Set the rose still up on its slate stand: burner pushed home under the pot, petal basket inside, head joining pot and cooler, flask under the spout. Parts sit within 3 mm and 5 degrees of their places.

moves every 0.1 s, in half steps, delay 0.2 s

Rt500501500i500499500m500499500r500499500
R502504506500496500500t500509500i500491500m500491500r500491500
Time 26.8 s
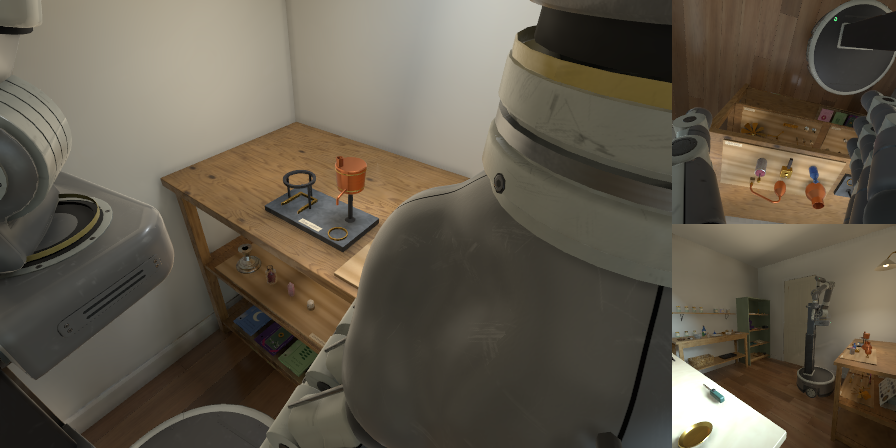C537 R518552264500600500413500548152t500408676i530590678m500590678r470590678e457444331

R505508514500488500500t500512500i500488500m500488500r500488500
R510516523500478500500t500511499i500489499m500489499r500489499
R514524535498470502500t500508499i500490499m500490499r500490499
R517528541498464502500t500507500i500489500m500489500r500489500
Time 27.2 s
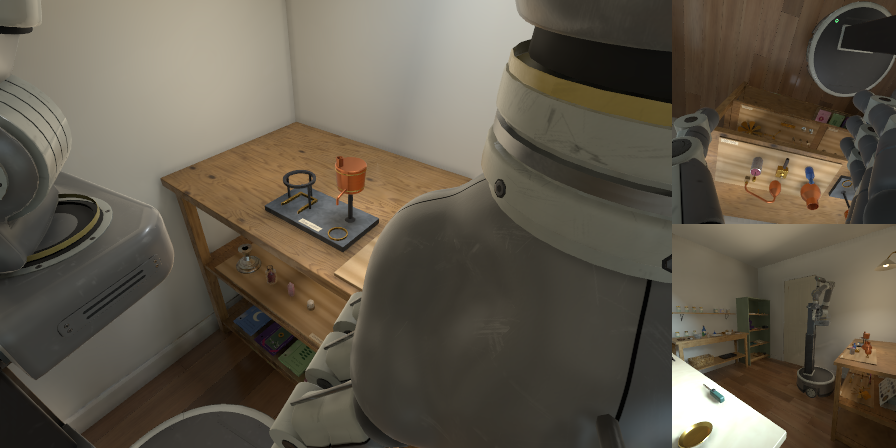C537 R519554267500600500408500540136t500419676i530578678m500578678r470578678e457444332

R517530543500462500500t500506500i500488500m500488500r500488500
R517532541500462500500t500507500i500488500m500488500r500488500
R517530541498462500500t500507500i500488500m500488500r500488500
R517530543498462500500t500508499i500488500m500488500r500488500
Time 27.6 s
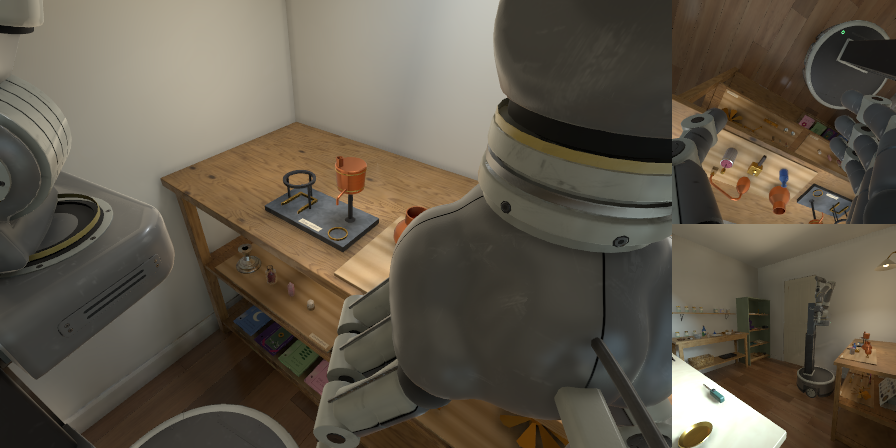C537 R523561276499600499401499512115t500426676i530565678m500565678r470565678e458445334

R517530545498460502500t500509499i500488500m500488500r500488500
R517530543498460500500t500510499i500488500m500488500r500488500
R519530543500462500500t500510500i500488500m500488500r500488500
R517528543500462500500t500511500i500488500m500488500r500488500
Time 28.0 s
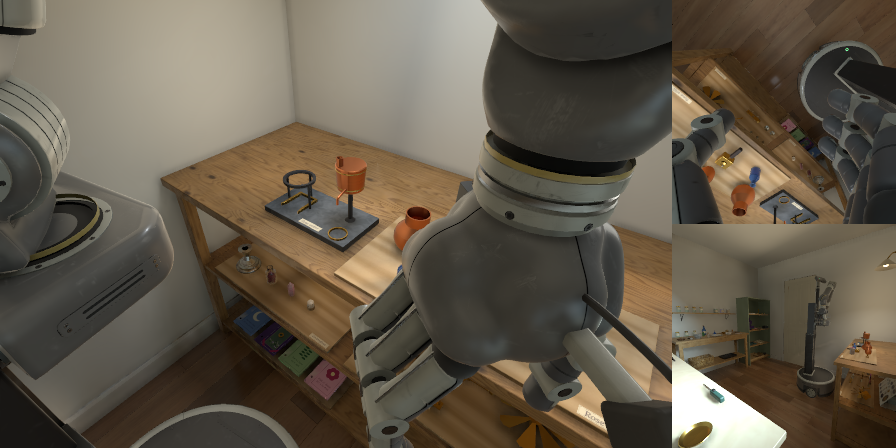C537 R527568285499600497402498482092t500436676i530550678m500550678r470550678e460445336

R517530541498462500500t500511500i500488500m500488500r500488500
R515530543498462500500t500511500i500488500m500488500r500488500
R517530543498462500500t500512500i500495500m500495500r500495500
R517530543500462498500t500512500i500495500m500495500r500495500
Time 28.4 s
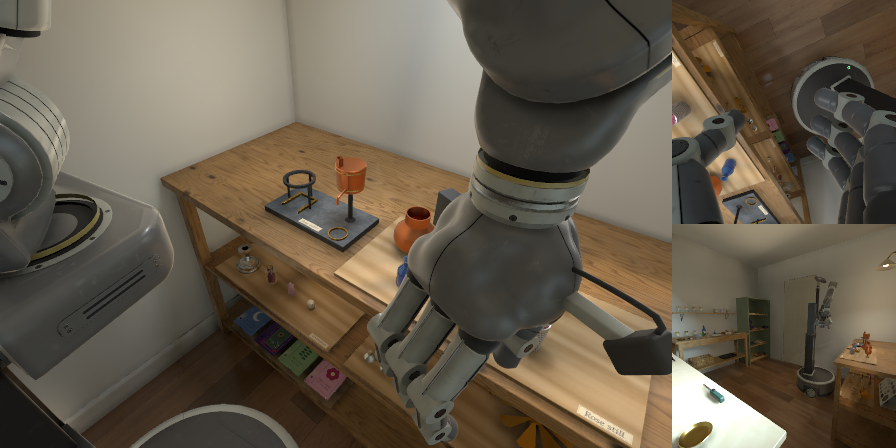C537 R531574295499600495412497453066t500447676i530536678m500536678r470536678e462447338

R517530543500462498500t500512500
R517528541498462498500t500512500
R517530543498462500500t500503500i500497500m500497500r500497500
R517530543500462500500t500511497i500493498m500493498r500493498
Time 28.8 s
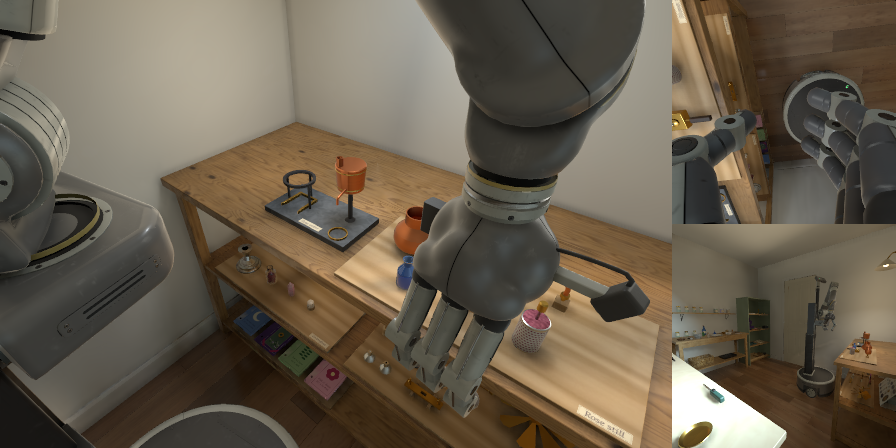C537 R535581304501600494429497429048t500460676i530532678m500532678r470532678e465449340

R517530543500462498500t500502500i500499500m500499500r500499500e512508499
R517530543500462498500t500511498i500496499m500496499r500496499e512508499
R515528541498462498500t500500501i500504501m500504501r500504501e514510503
R517528543498462498500
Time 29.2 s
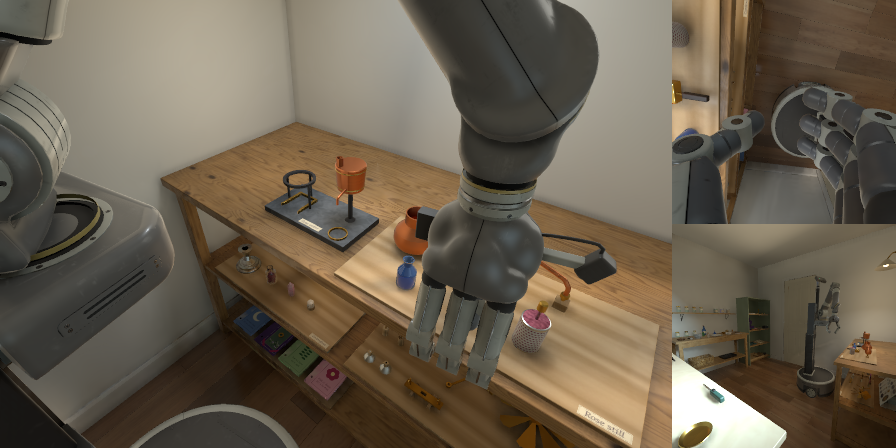C537 R538588314503600494453496412038t500467675i530528677m500528677r470528677e469451341

R517530543500462498500
R517530541500462498500
R517530541500462498500
R517530541500462498500
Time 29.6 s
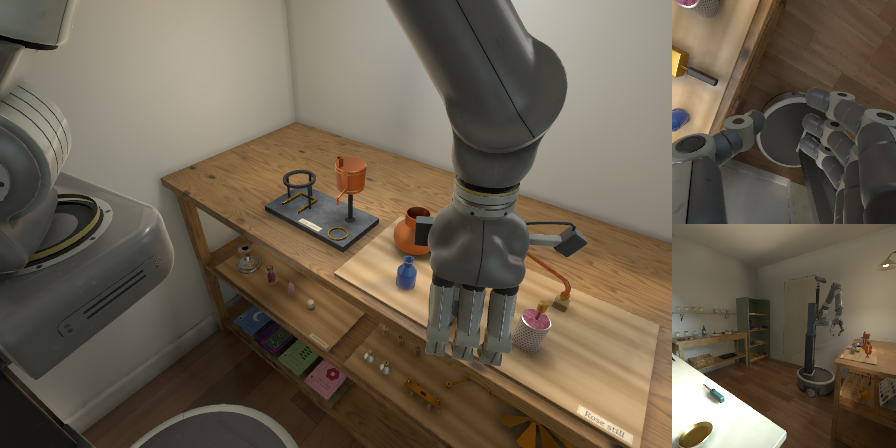C537 R542595323506600494482495402041t500467675i530531678m500531678r470531678e473454343

R517530543500462498500
R515530543500462498500
R517530543500462498500
R517530541500462498500
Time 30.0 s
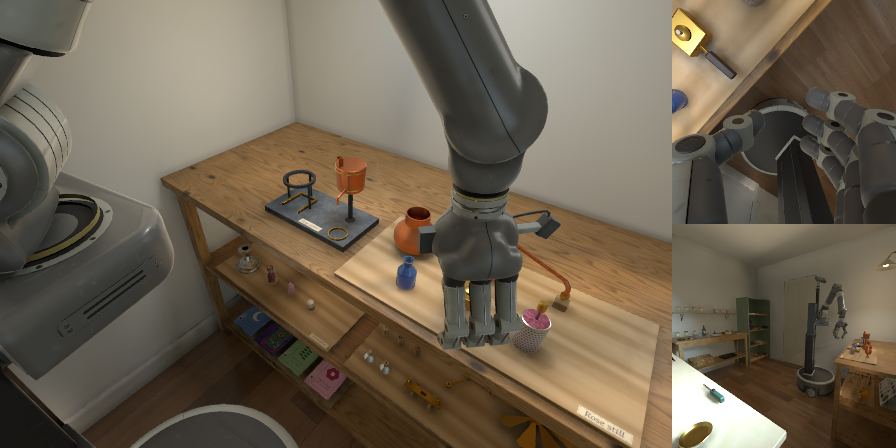C537 R546602333508600495511495401041t500467676i530531678m500531678r470531678e477457344

R517530541500462498500
R517530541502462498500
R517530543502462498500
R517530541500462498500
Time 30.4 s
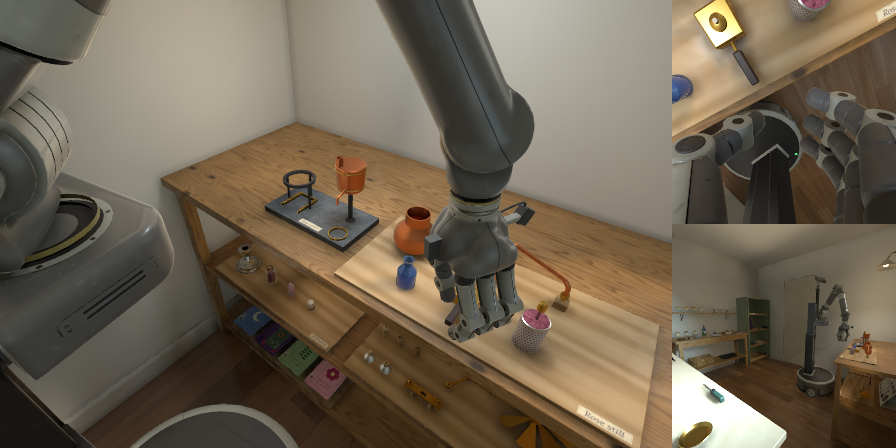C537 R550609342510599498540494409041t500467676i530531678m500531678r470531678e482462344

R517528541500462496500
R515528539502462496500
R514526535502466498500
R512520527502474500500
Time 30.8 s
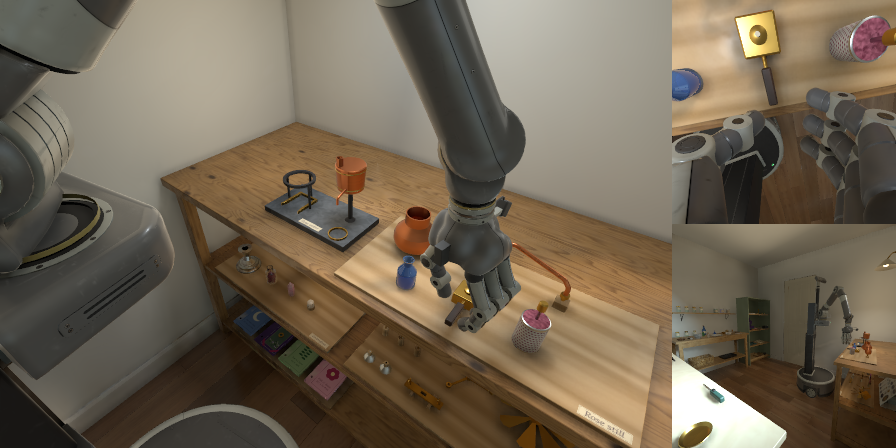C537 R554615352512599501565493425041t500467676i530531678m500531678r470531678e488467344

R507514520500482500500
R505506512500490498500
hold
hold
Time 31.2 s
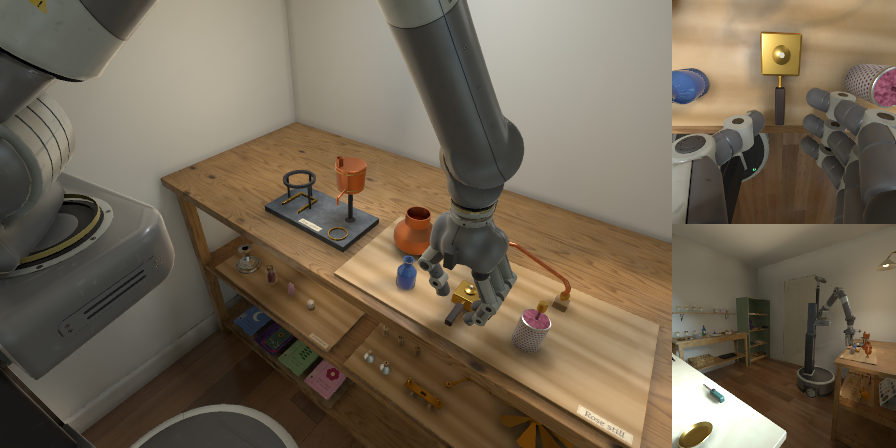C537 R556619356512599503576493435041t500467676i530531678m500531678r470531678e490470344

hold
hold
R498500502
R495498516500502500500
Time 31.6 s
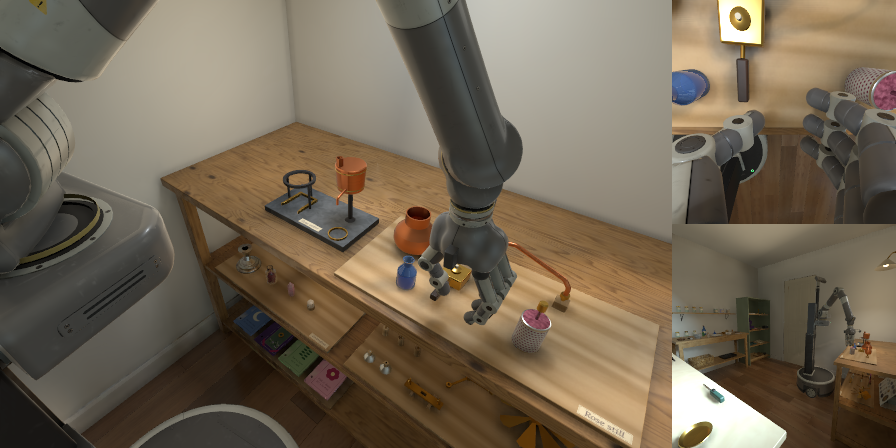C537 R556619356512599503576493435041t500467676i530531678m500531678r470531678e490470344

R490494533
R485490549500504500500
R484488559
R487490551500504500500
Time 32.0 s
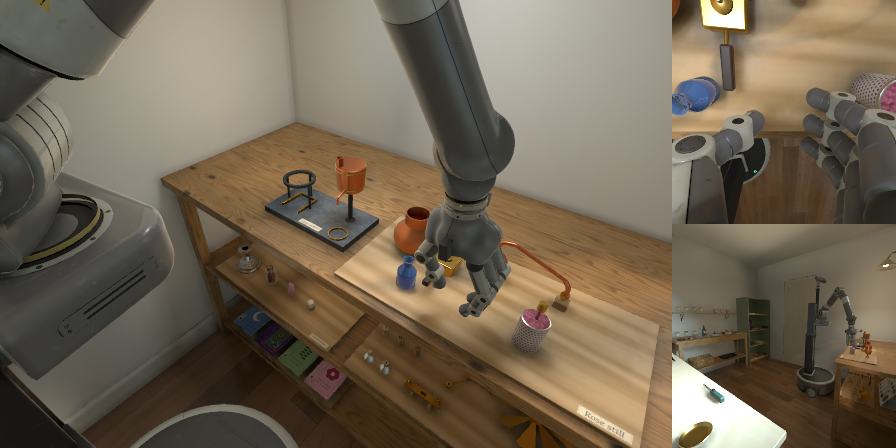C537 R554618363512599503575493434041t500467676i530531678m500531678r470531678e488469349

R492494533
R497498514
hold
hold
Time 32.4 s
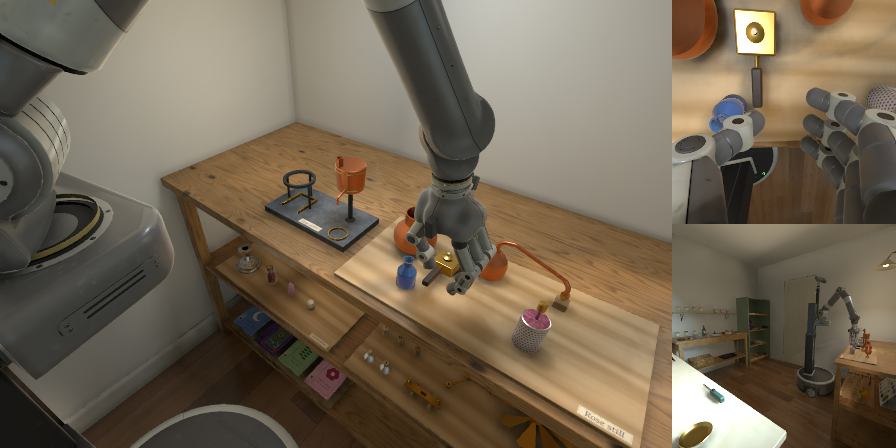C537 R552616371512599503573493432041t500467676i530531678m500531678r470531678e486468354

R497498510
R494494522502500500500
R492492533
R491490539
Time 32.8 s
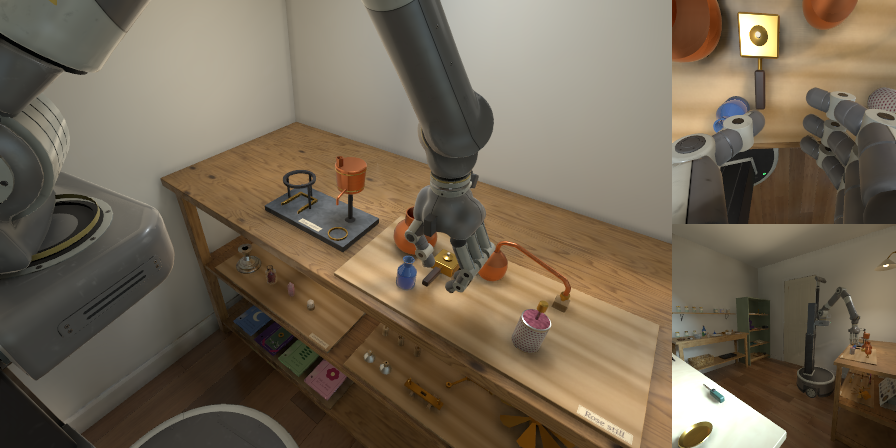C537 R551615373512599504573493432041t500467676i530531678m500531678r470531678e485468355

R492492533e493496511
R494494522
hold
R500498502
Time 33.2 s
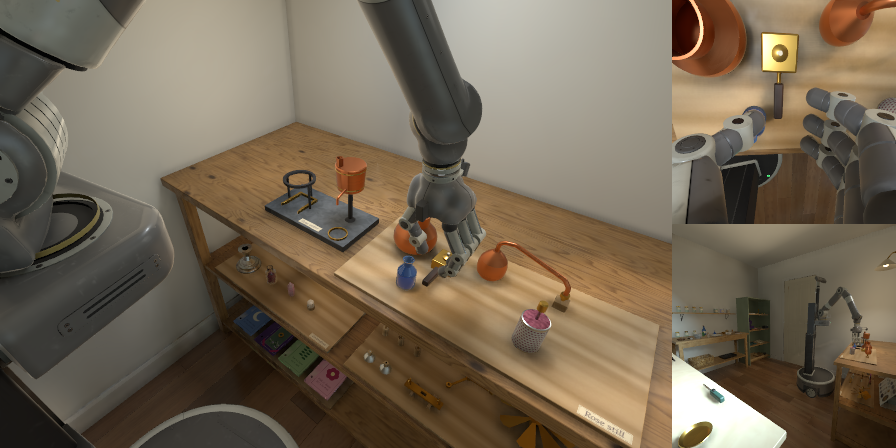C537 R550614380512599504573493432041t500467676i530531678m500531678r470531678e483467358

hold
hold
R494500498504502498500t500495500i500504500m500504500r500504500
R486498499508504493500t500487500i500513500m500513500r500513500
R476496498513506489500t500486500i500514500m500514500r500514500
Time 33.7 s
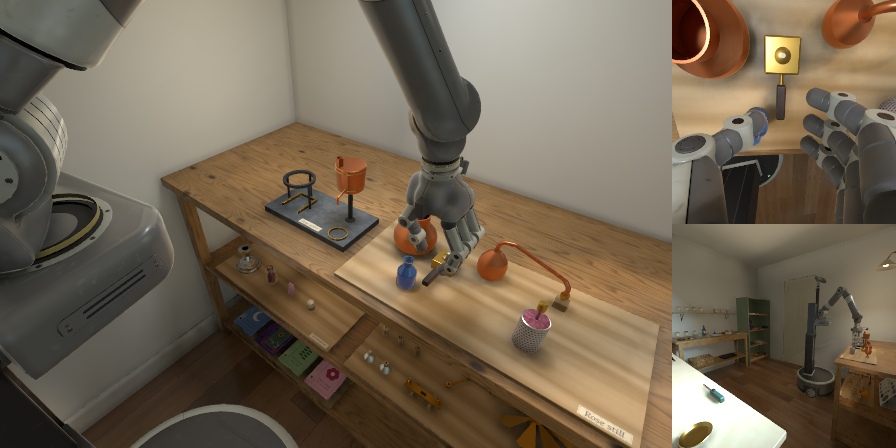C537 R549614380513599505573494432043t500466676i530532678m500532678r470532678e483467357

R466496498519508485500
R462494495521510483500
R462494495521510483500
R466496496519508483500
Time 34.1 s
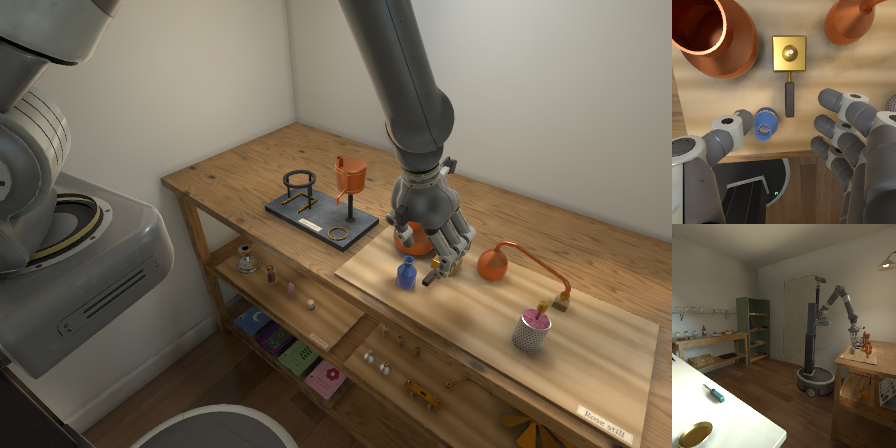C537 R543613380524596516568495427069t500453676i530545678m500545678r470545678e480461348

R472496498517506485500
R478498498513504489500
R486498499508504493500
R494500500504502498500
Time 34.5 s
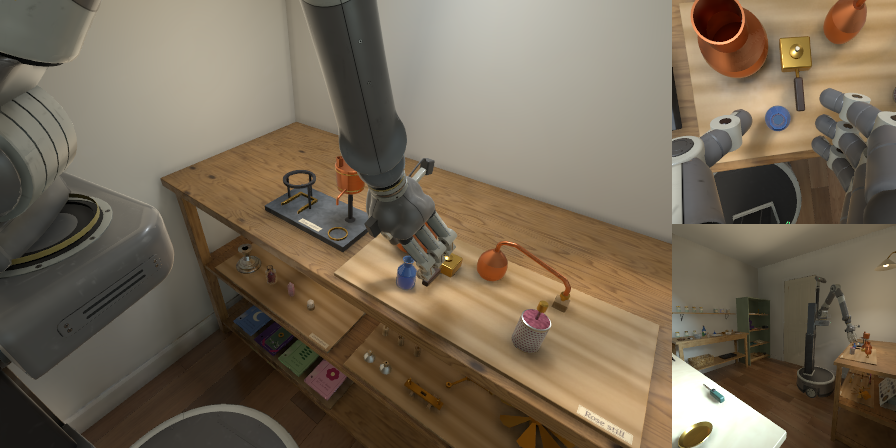C537 R537612379536590525564496423070t500453676i530546678m500546678r470546678e481459336

hold
hold
hold
R498518502t500504500i500496500m500496500r500496500
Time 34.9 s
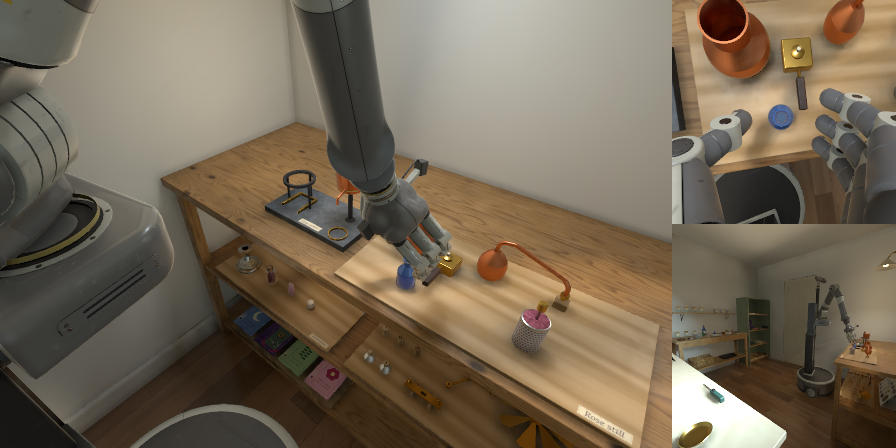C537 R536611379537589526563497422070t500453676i530546678m500546678r470546678e482459334

R498540502t500505500i500495500m500495500r500495500
R500560500i500495500m500495500r500495500
R502566498t500505500i500495500m500495500r500495500
R500554500t500505500i500495500m500495500r500495500
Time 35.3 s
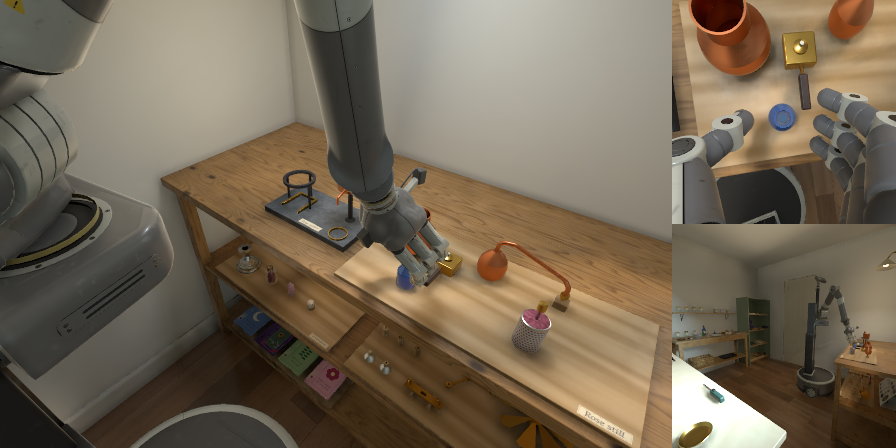C537 R536620380537589526563497422062t500456676i530542678m500542678r470542678e488465335

R500536500t500505500i500495500m500495500r500495500
R498518500t500505500i500495500m500495500r500495500
Rt500505500i500495500m500495500r500495500
Rt500505500i500495500m500495500r500495500
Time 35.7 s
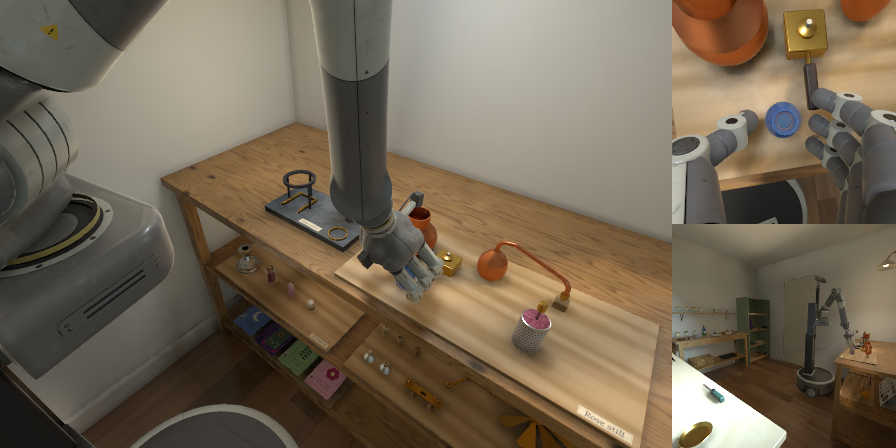C537 R536628380537589527563497422052t500461676i530536678m500536678r470536678e494473335

Rt500505500i500495500m500495500r500495500
Rt500505500i500495500m500495500r500495500
Rt500505500i500495500m500495500r500495500
Rt500505500i500495500m500495500r500495500
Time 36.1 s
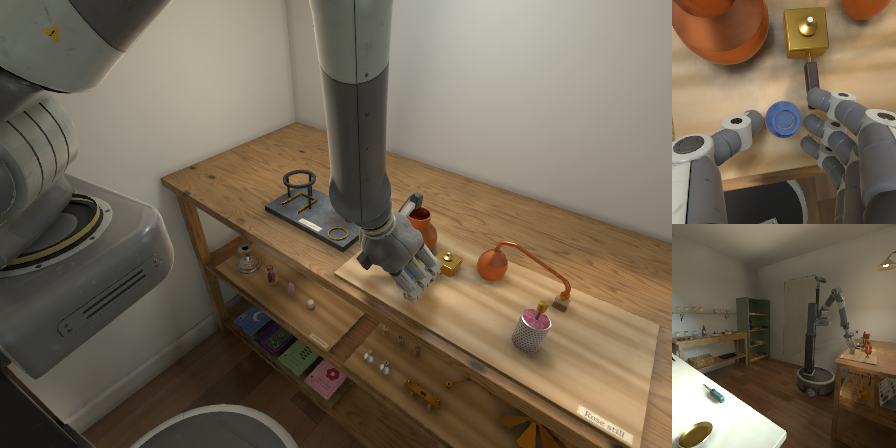C537 R536628380537589527563497422041t500466676i530531678m500531678r470531678e494473335

Rt500505500i500495500m500495500r500495500
Rt500499500i500495500m500500499r500495500
Ri500495500r500495500
Ri500495500r500495500
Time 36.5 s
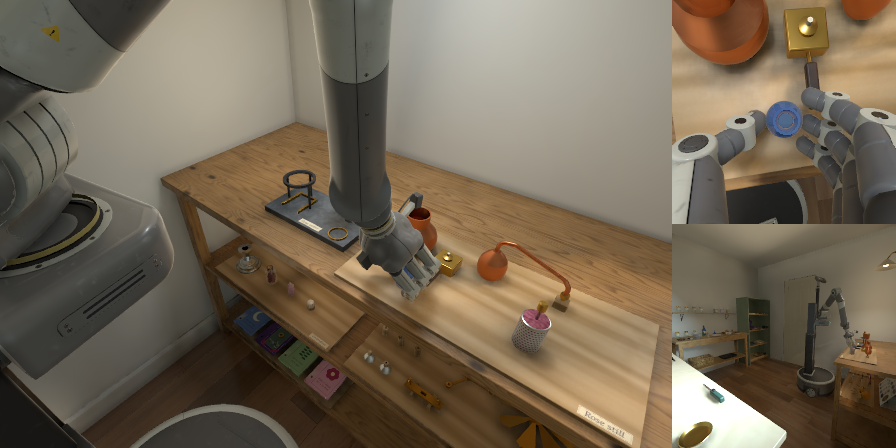C537 R536628380537589527563497422036t500469676i530525678m500528679r470525678e494473335

Ri500495500r500495500
Ri500495500m500501501r500495500
Ri500495500r500495500
Ri500495500r500495500
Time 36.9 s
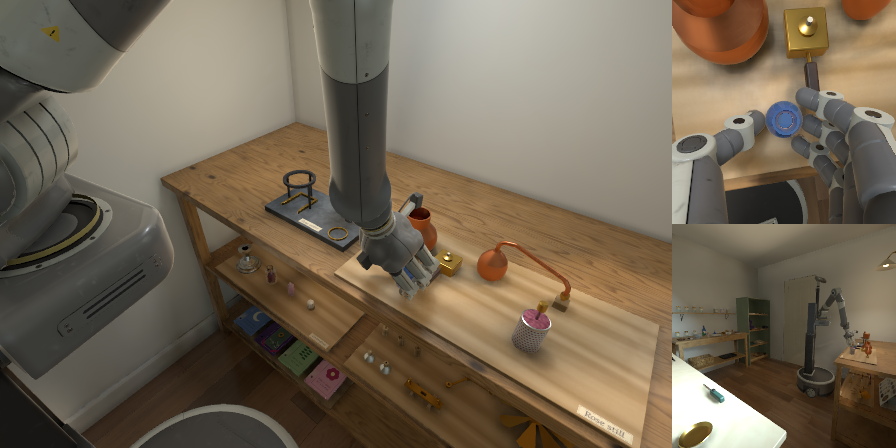C537 R536628380537589527563497422038t500468676i530519678m500529678r470519678e494473335

Ri500495500r500495500
Ri500495500r500495500
Ri500495500r500495500
Ri500494500r500495500
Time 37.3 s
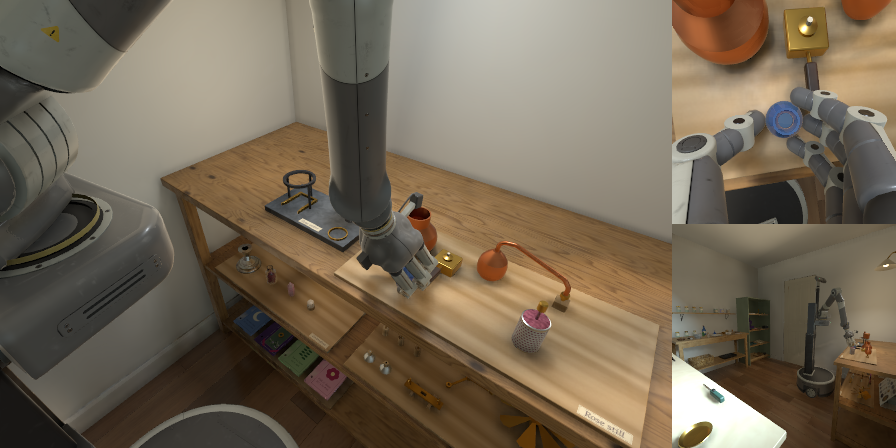C537 R536628380537589527563497422039t500468676i530514678m500530678r470514678e494473335

Ri500494500r500495500
Rt500503499i500498499m500498499r500500499
Rt500506499i500498498m500496499r500499499
Rt500505499i500499498m500497499r500501499
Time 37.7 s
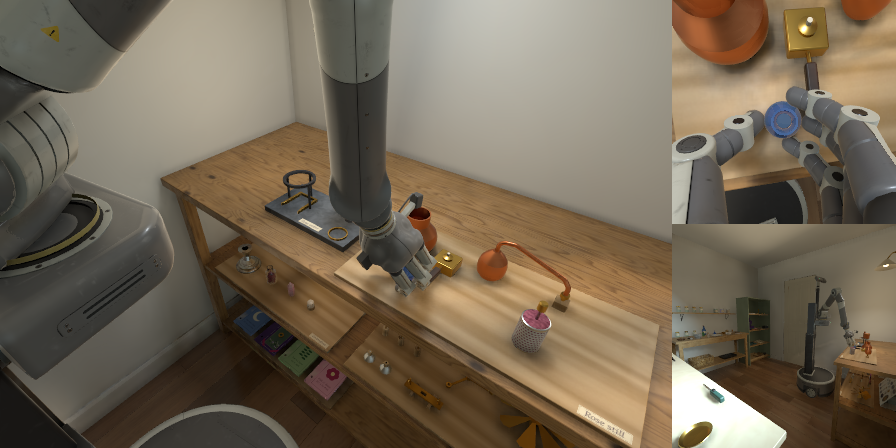C537 R536628380537589527563497422040t500467676i530510679m500530678r470508678e494473335

Ri500498499
Rt500505499i500497499m500497500r500499500
hold
R500498498t500506498m500496499
R500488498i500496498r500498499
R500478498m500495499
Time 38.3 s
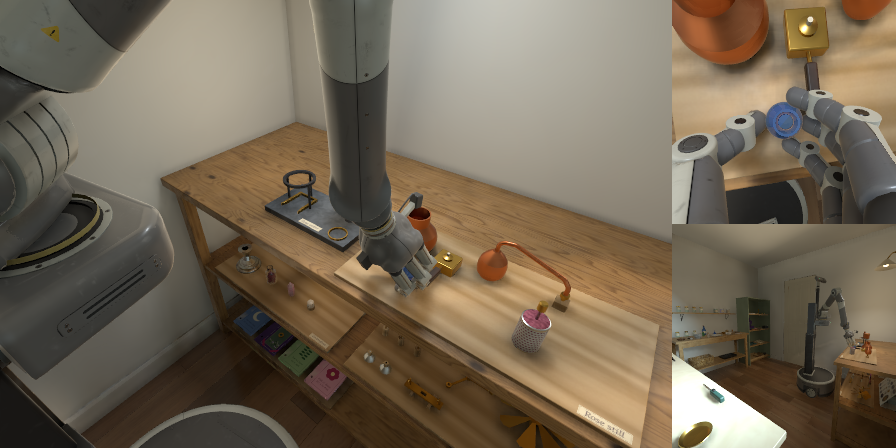C537 R536628380537589526563497422035t500470676i530511678m500528678r470509678e494473335

R497476486
R494482474502502500500
R494500474
R497516482
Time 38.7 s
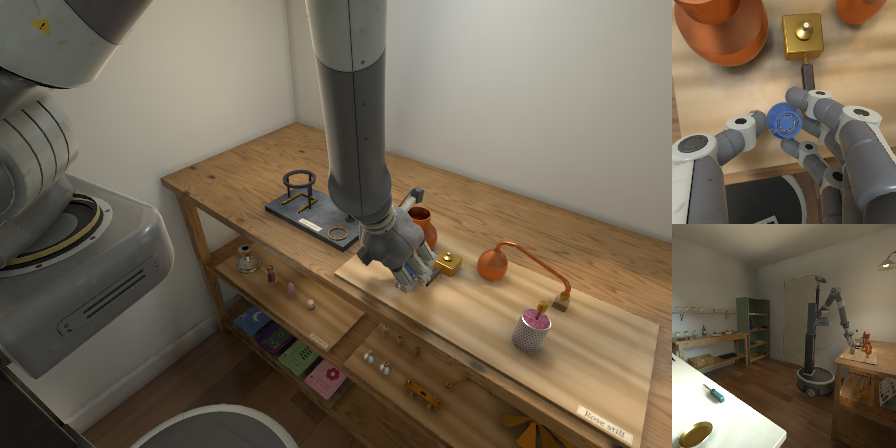C537 R535624378537589526563497422035t500470675i530510678m500528678r470507677e491469332

R499524492
R500520498
R500510498
R498504500
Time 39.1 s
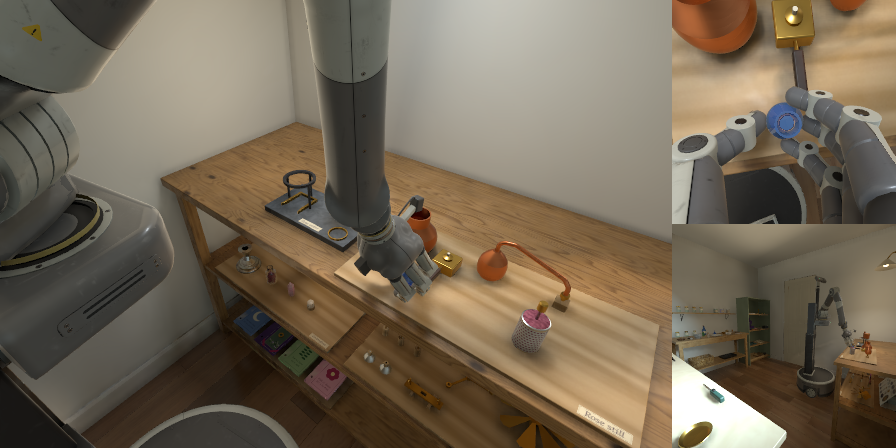C537 R535628374537589527562498422035t500470675i530510678m500528678r470507677e494472329

hold
hold
Rt500505499i500498500m500496499r500499500
Rt500502500i500499500m500499500
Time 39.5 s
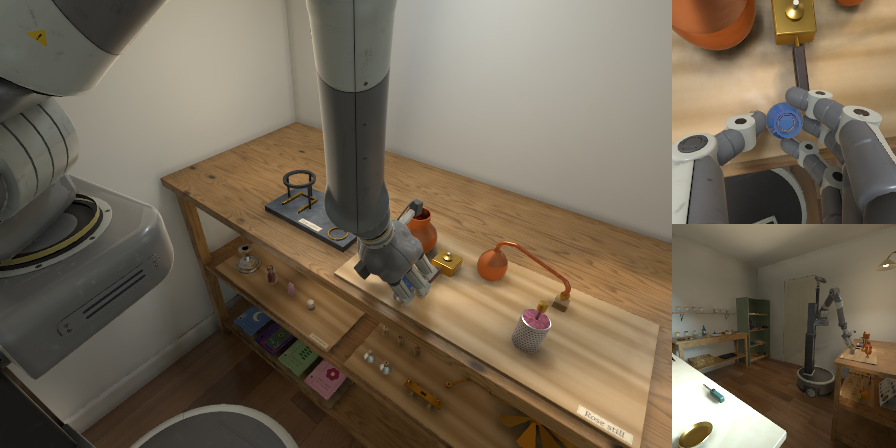C537 R535628374538589527562497422035t500470675i530510677m500528678r470507677e495473329

Rt500499500i500501500m500501500r500501500
Rt500498500i500502500m500502500r500503500
Rt500496500i500504500m500504500r500504500
Rt500495500i500505500m500504500r500505500
Rt500488500i500523500m500511500r500524501
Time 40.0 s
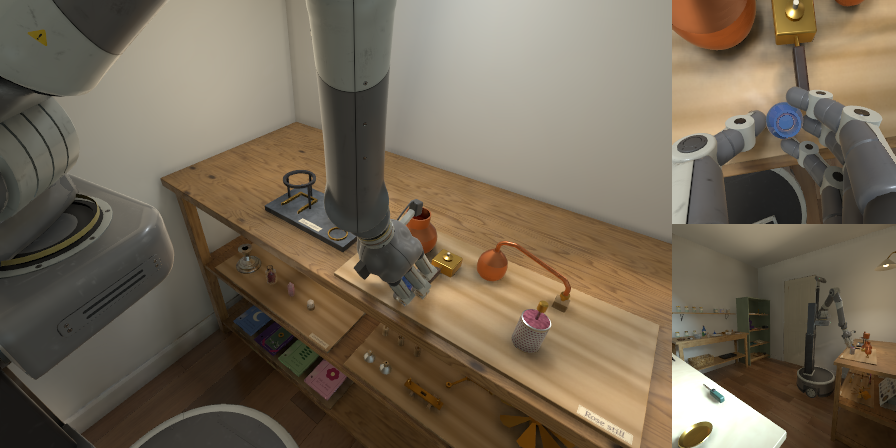C537 R535628374538589527562497422038t500468675i530511678m500530678r470509677e495473329

Ri500524499m500509499r500526500
Rt500494501i500524500m500504500r500524501
Rt500500501i500511500r500512500
Rt500502500i500503501m500498500r500504501
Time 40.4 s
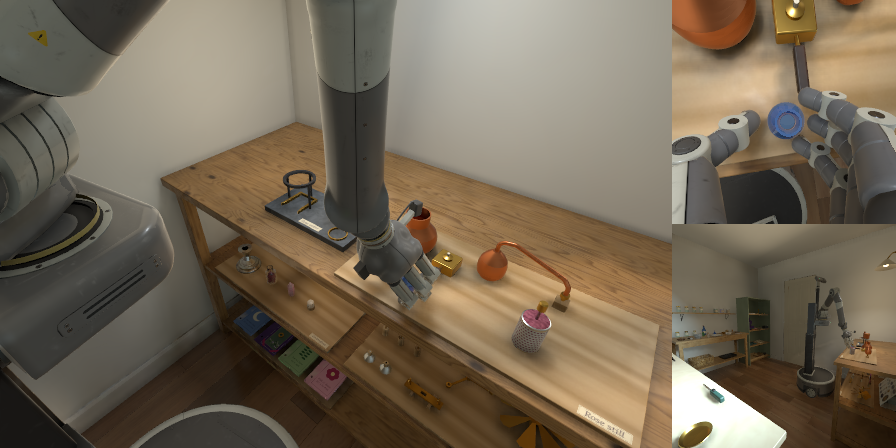C537 R534628374537589527562497422057t500459675i530532677m500539678r470530677e495473329

hold
hold
hold
R500482500t500504500i500496500m500496500r500496500
R500462500t500505500i500495500m500495500r500495500
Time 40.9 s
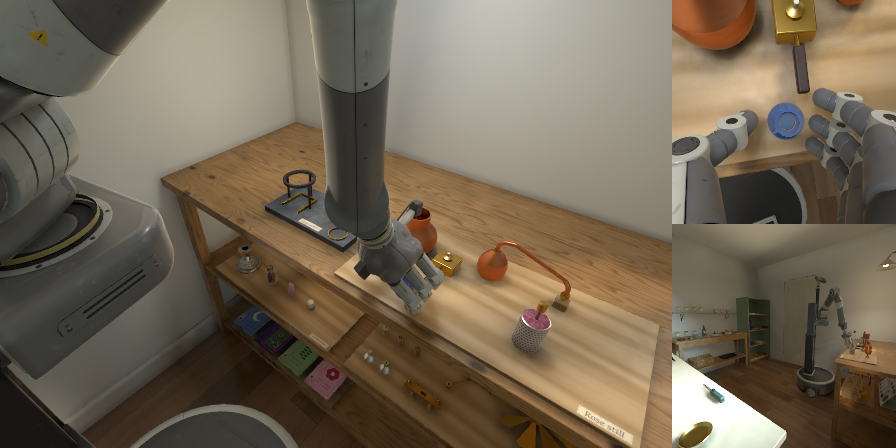C537 R535628374537589527562497422055t500460676i530538678m500538678r470538678e495473329

R500442500498498500500i500495500m500495500r500495500
R504434502496498502500t500501500i500499500m500499500r500499500
R519450507491496511500t500504500i500498500m500498500r500498500
R535476516483492517500t500502500
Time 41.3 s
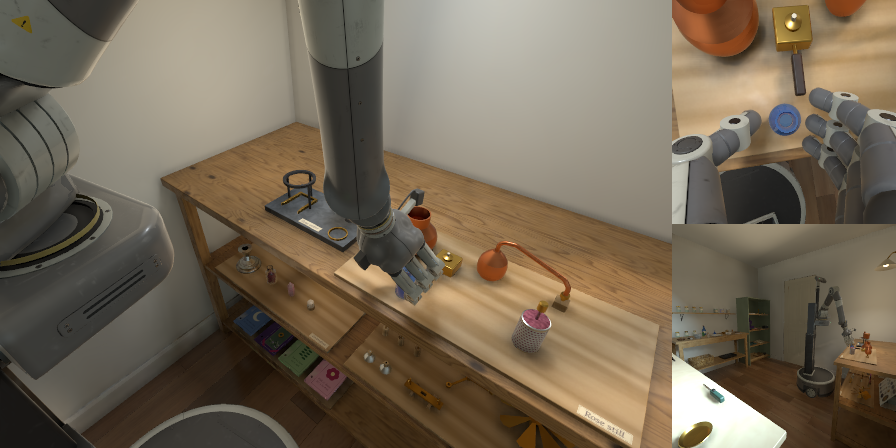C537 R535619374537589526563497422046t500464676i530533678m500533678r470533678e486463330

R548498523477488522500t500503500i500498500r500498500
R550512523475488522500t500500501i500499500m500500501r500499500
R543516519477490518500t500501500m500499500
R539516515479492515500e515538567
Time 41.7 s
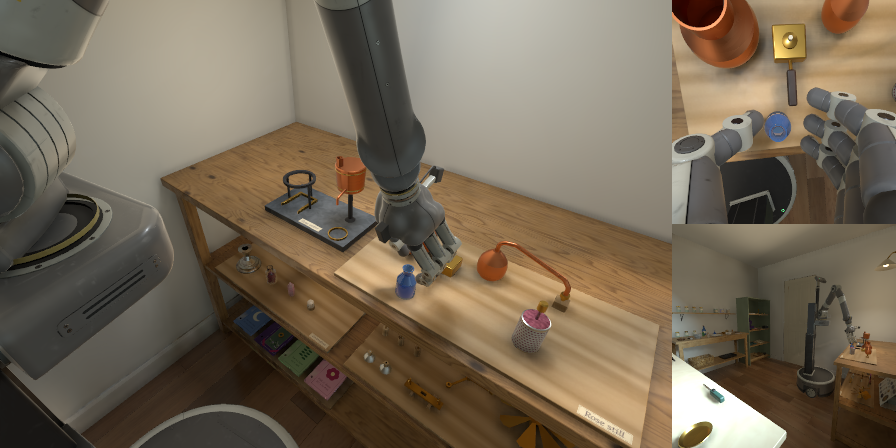C537 R542615377524596517568496427043t500466676i530532678m500532678r470531678e483463348

R529512512483494511500m500499500e513532547
R519508507488494507500e506522534
R508504503e501512518
Re500504506
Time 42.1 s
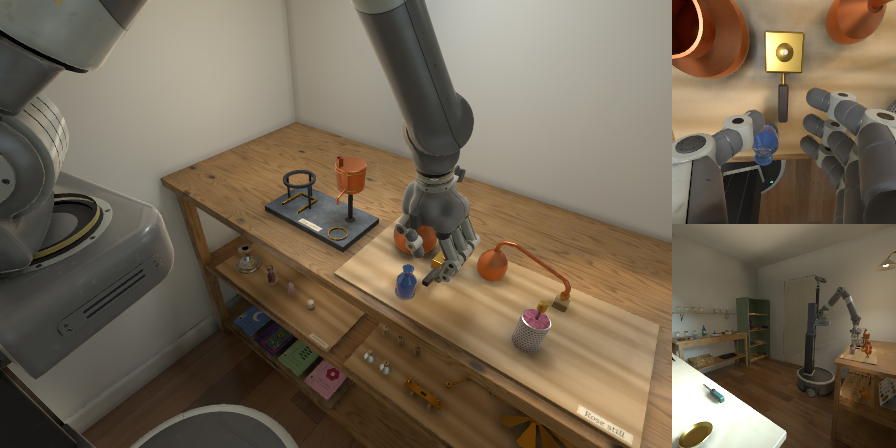C537 R549618380512599504573494432042t500467676i530532678m500531678r470531678e486470359

R500500500
hold
R500502500t500503500i500496500m500496500r500497500
R500512500t500505500i500495500m500494500r500495500
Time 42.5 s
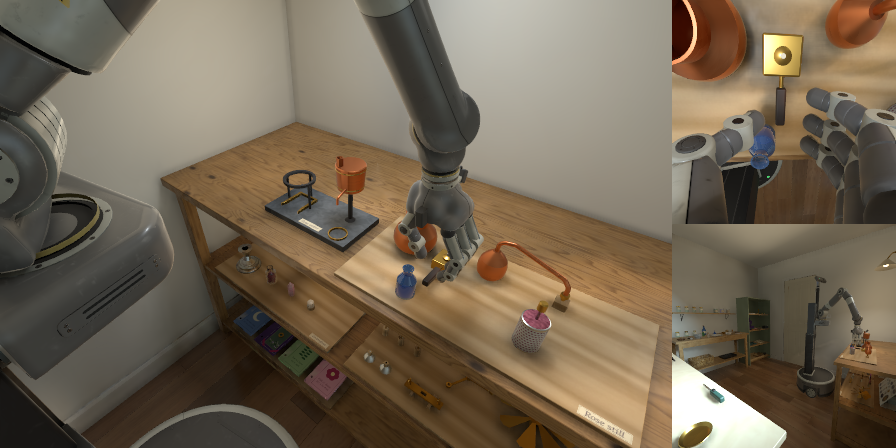C537 R550618380512599503574493433041t500467676i530532678m500531678r470531678e486470359

R500526500i500495500r500495500
R500542502t500505500i500495500m500494500r500495500
R500550500500502498500t500505500i500495500m500494500r500495500
R498542500t500505500i500495500m500494500r500495500
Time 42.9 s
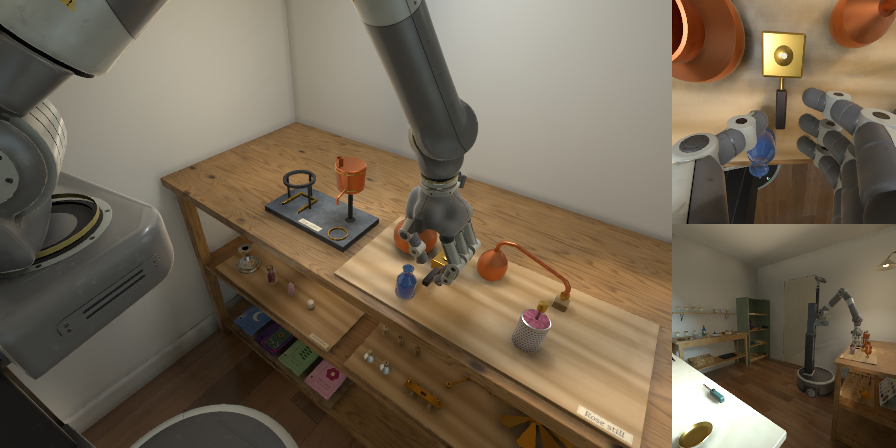C537 R550624381512599503574494433031t500471676i530526678m500525678r470526678e488474361

R498528500t500505500i500495500m500494500r500495500
R500514500t500505500i500495500m500494500r500495500
Rt500505500i500495500m500494500r500495500
Rt500505500i500495500m500494500r500495500
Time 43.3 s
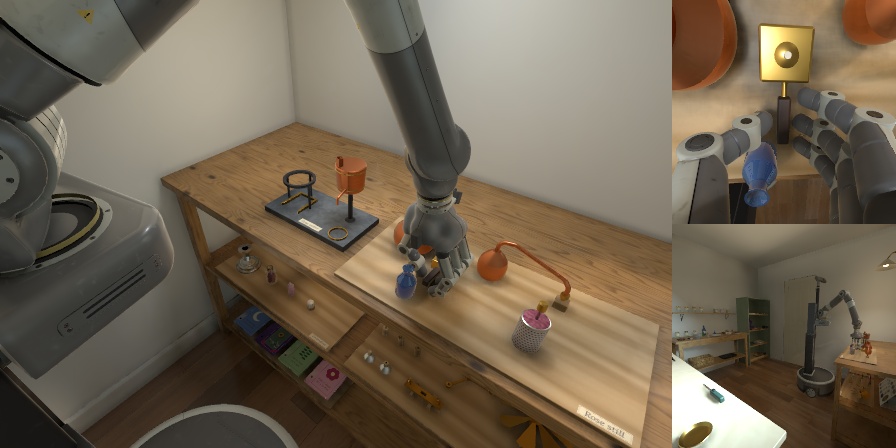C537 R550631380512599503573493432018t500477676i530520678m500518679r470520678e491479362

Rt500505500i500495500m500494500r500495500
Rt500502500i500495500m500499499r500495500
Rt500499500i500495500m500499499r500495500
Ri500499500r500495500
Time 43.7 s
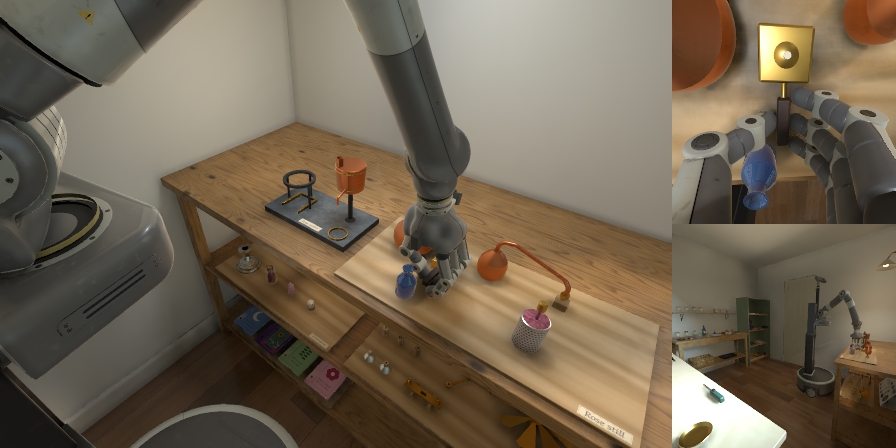C537 R550631380513599503573493432011t500480676i530515678m500514679r470515678e491479362

Rt500507498i500497499m500494499r500498499
Rt500516494i500494497m500491497r500496497
Rt500522491i500490496m500488496r500493496
Rr500492496
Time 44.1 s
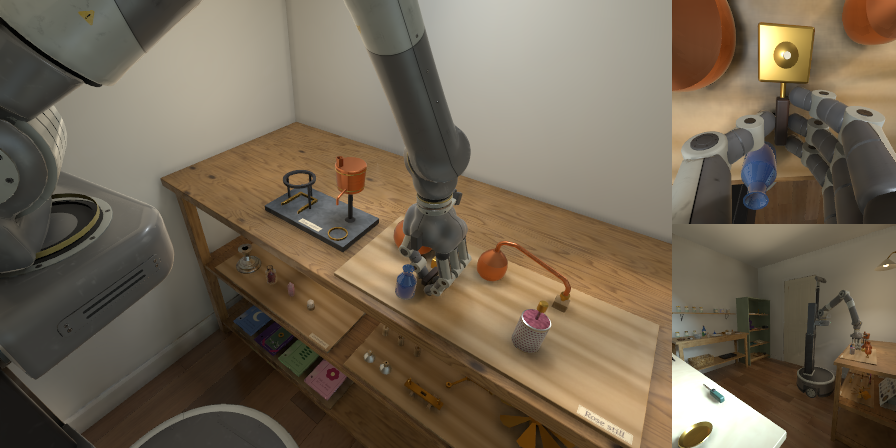C537 R550631380513599503573493432010t500480676i530514678m500513678r470513678e491479362

Rm500488495
Rr500491497
hold
R500498500
R500486500
R500470500500498502500
R500446500
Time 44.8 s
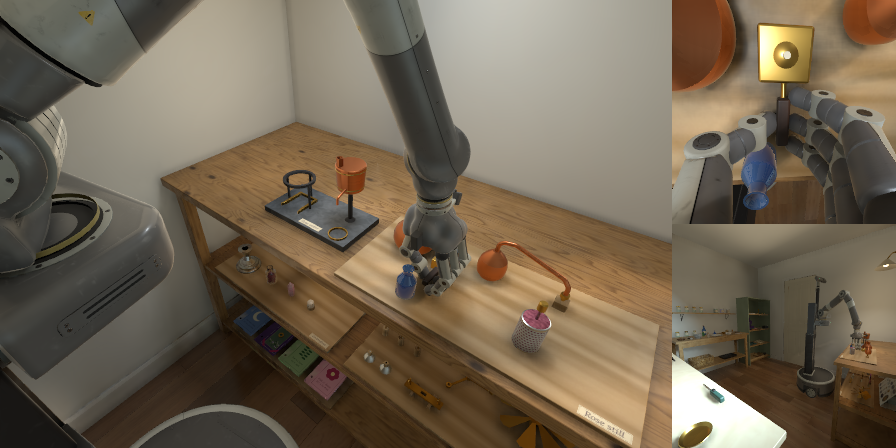C537 R550630380513599503573493432008t500482676i530513678m500513678r470513678e491478362

R500426500
R498420500
R498428500
R500448498
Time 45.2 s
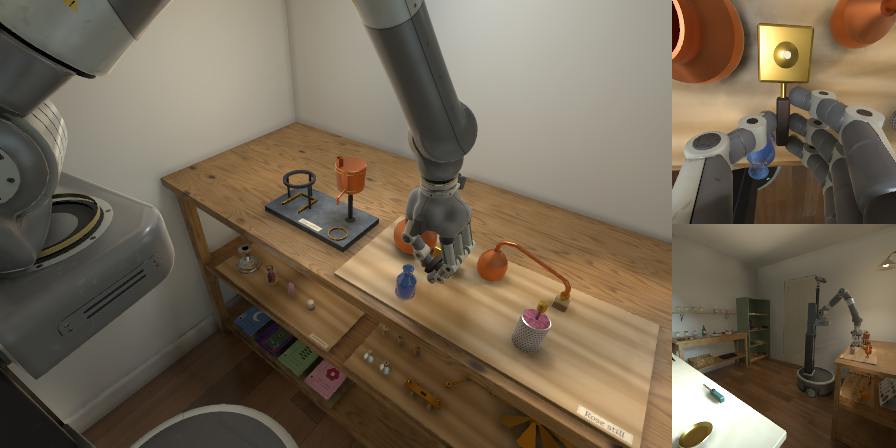C537 R550617381512599503574493433008t500482676i530513678m500513678r470513678e484469359

R502466498
R500482500
hold
hold
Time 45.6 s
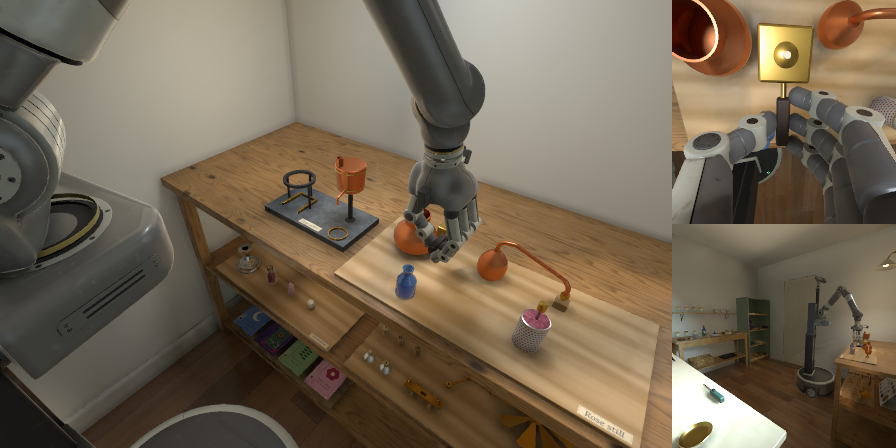C537 R550607380512599503574493433008t500482676i530513678m500513678r470513678e480464358

hold
R484494505
R464486508
R439480516500500498500e460468499
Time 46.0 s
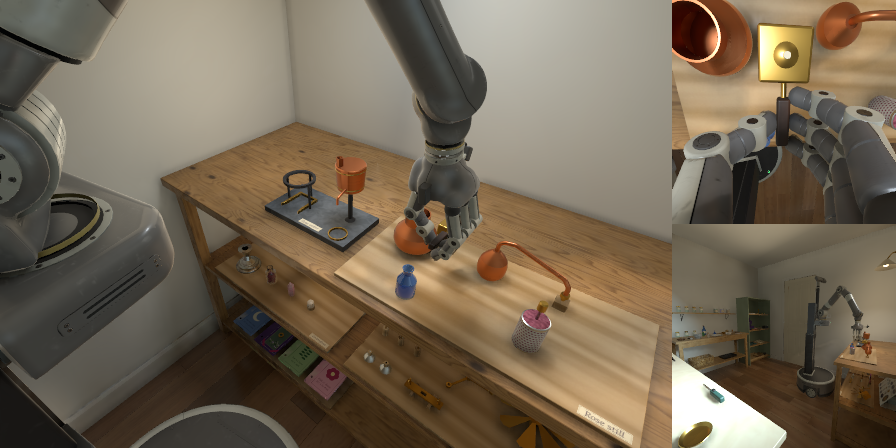C537 R549606381512599503574494433008t500482676i530513678m500513678r470513678e479463358

R417478522500498498500
R405486523
R403498525
R403510525500500498500
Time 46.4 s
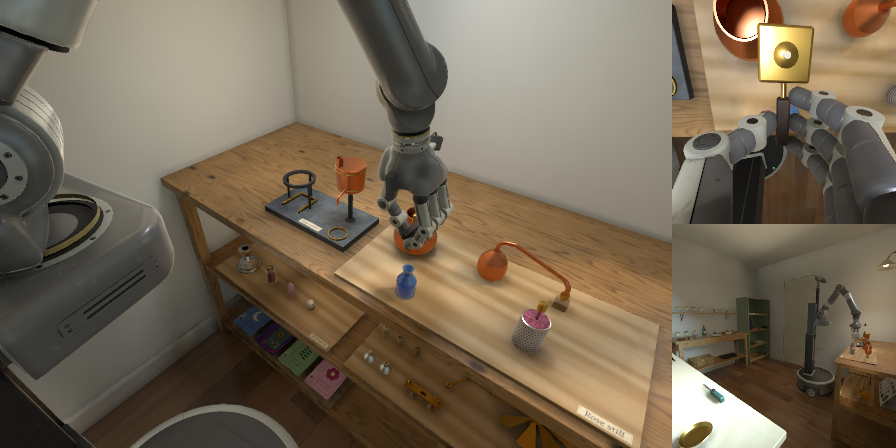C537 R535603384513599503574493434008t500482676i530513678m500513678r470513678e471457358

R403518523498498498500
R405526523
R409534524
R413544524500498500500
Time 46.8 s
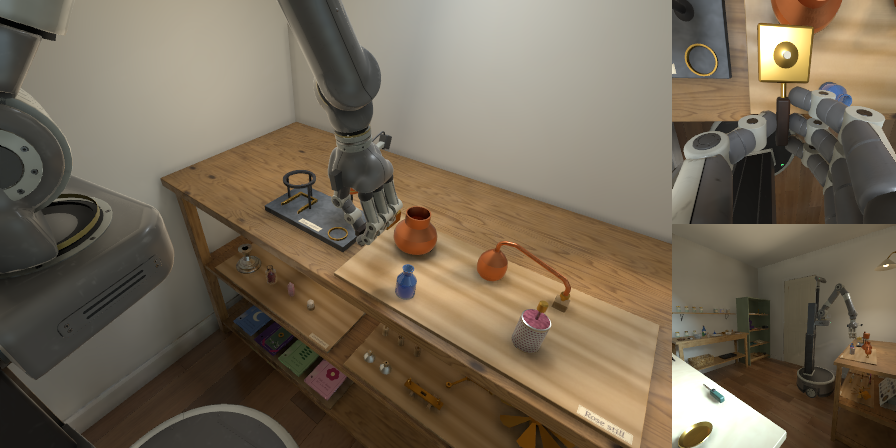C537 R510606390514599503575491434008t500482676i530513678m500513678r470513678e457452365

R418550526
R418544536
R419532548
R420518556
